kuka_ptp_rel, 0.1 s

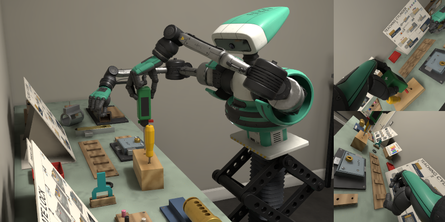R joints 100 73 -88 86 131 -53 -60, 587 -314 107, 22 20 -95, 51 81 29, 8, tips 17 31 106, 18 63 107, 7 43 74, -10 41 66, -21 39 59. L joints 127 41 -85 102 88 -80 45, 521 64 277, 2 0 -100, -94 34 -2, 36, tips 22 -20 125, 24 -72 126, 6 -69 125, -10 -43 56, -22 -42 51. Torso joints 201. Base. Camera 922 1314 577, -35 -90 -26, -93 37 -1

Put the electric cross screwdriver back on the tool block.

R: GRIP(7.8)
L: PTP_REL {A1 -0.20, A2 0.07, A3 -0.09, A4 0.44, A5 -0.27, A6 0.18, A7 0.38}
L: GRIP(20.7)
